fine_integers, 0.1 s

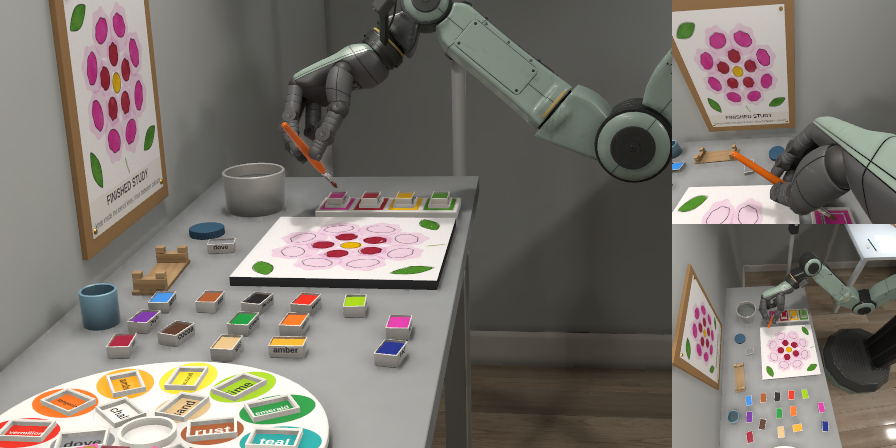R 742 62 118, 11 59 -80, 97 -24 -4, 6, tips 20 42 149, 31 66 150, 8 69 150, -14 52 68. Camera 356 1390 425, 25 -93 -29, -97 -24 -5
74182,6239,11797,-20830,-16089,-6589,562,2016,4241,14929,3109,6576,15030,799,6850,14978,-1351,5158,6769

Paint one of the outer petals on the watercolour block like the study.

74150,6196,11744,-20802,-16091,-6556,0,2438,6053,14326,2822,5341,14541,759,6304,14740,-1349,5165,6770
